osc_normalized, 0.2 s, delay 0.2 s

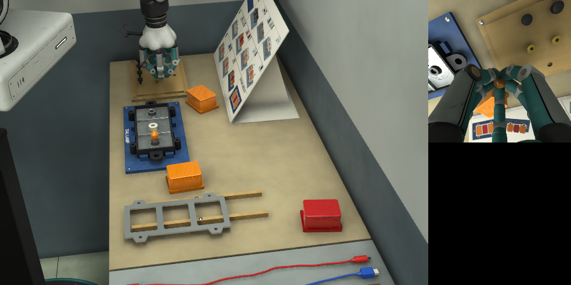R 268 483 84, 1 1 -100, 80 60 1, 14, tips 0 -15 146, 14 -5 146, 9 13 146, -9 12 146, -14 -5 146. Base. Camera 802 -985 901, -21 80 -57, 97 23 -3

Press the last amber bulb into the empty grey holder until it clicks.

[0.028, -0.266, -0.005, 0.007, 0.000, -0.056, 1.00, 0.000, 0.000, 0.000, 0.000, 0.000, 0.000, 0.000, 0.000, 0.000, 0.000, 0.000, 0.000, 0.000, 0.000, 0.000, 0.000, 0.000, 0.000]
